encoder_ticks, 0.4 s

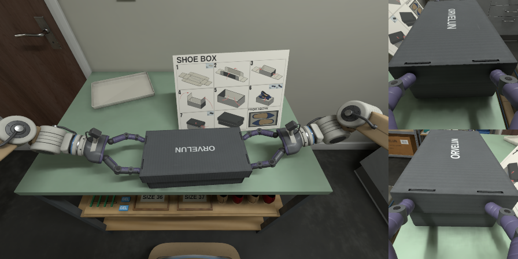R joints 56 40 -64 59 -68 45 99, 417 -179 890, -5 93 -37, 100 5 0, 91, tips 0 -59 146, 0 49 147. L joints 37 45 -40 79 -67 29 109, 398 176 892, 6 -92 -38, -100 -7 0, 96, tips 0 56 146, 0 -57 146. Torso joints 508. Base. Head 0 50. Camera 98 0 1373, 64 0 -77, 0 -100 0
2684,2509,1322,2721,1277,2557,3180,91,0,-59,146,0,49,147,2474,2561,1596,2944,1290,2380,3290,96,0,56,146,0,-57,146,508,0,0,2048,2049,2616

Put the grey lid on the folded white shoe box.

2682,2497,1315,2707,1284,2560,3174,77,0,-55,146,0,46,147,2476,2551,1586,2931,1293,2378,3281,81,0,54,146,0,-52,147,508,0,0,2048,2049,2616
